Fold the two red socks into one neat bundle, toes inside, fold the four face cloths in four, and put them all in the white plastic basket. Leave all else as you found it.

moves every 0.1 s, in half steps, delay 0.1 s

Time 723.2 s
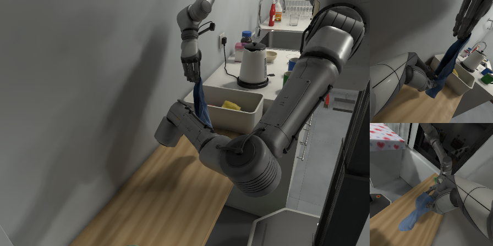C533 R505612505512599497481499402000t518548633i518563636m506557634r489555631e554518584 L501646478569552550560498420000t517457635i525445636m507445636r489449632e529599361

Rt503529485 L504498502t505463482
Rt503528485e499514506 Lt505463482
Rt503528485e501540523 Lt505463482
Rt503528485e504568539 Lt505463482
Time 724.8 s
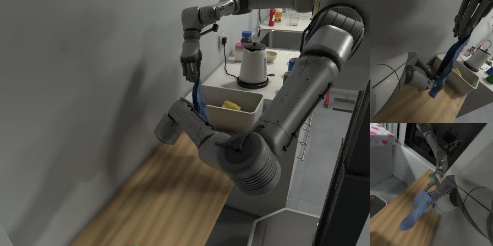C533 R504613506511599496463501407000t518548633i518563636m506557634r489555631e562563601 L498645477564558550563499422000t517457635i525445636m507445636r489449632e527594359

R500506512499532502500t503528485 L489486496492494511500t505463482
R500508512502530501500t503528485 L489486496492494511500t505463482e489472496
R500508512502530501500t503528485 L490486497492494511500t505463482e489472496
R500508512501530503500t503529485 L489486496491494513500t505463482e490476497
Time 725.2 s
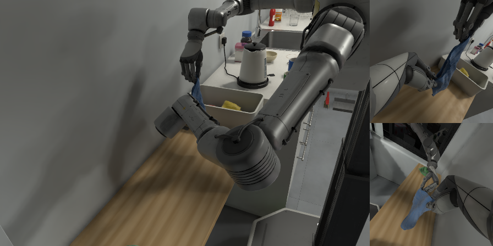C533 R503615508509599494443501418000t518548633i518563636m506557634r489555631e566565603 L494643476557566549566499425000t517457635i525445636m507445636r489449632e526588358

R499508513499530502500t503528485 L490486497491496513500t505463482e492482498
R500506512499528502500t503528485 L489486499491496513500t505463482
R500508512500528500500t503528485 L492488498490496510500t505463482
R500508509502526501500t503528485 L489486499490494510500t505463482
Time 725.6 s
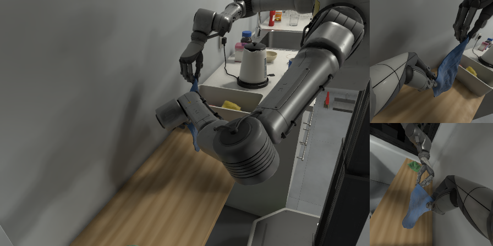C533 R503617511507599492427500432000t518548633i518563636m506557634r489555631e568569605 L491641475549574546569500427000t517457635i525445636m507445636r489449632e525585357

R498508508502526501500t503528485 L489486499490496510500t505463482
R498508508502524501500t503528485 L491488500490496510500t505463482
R497508510500524500500t503528485 L490488501489496512500t505463482
R499510511500524500500t503528485 L492486502489496512500t505463482
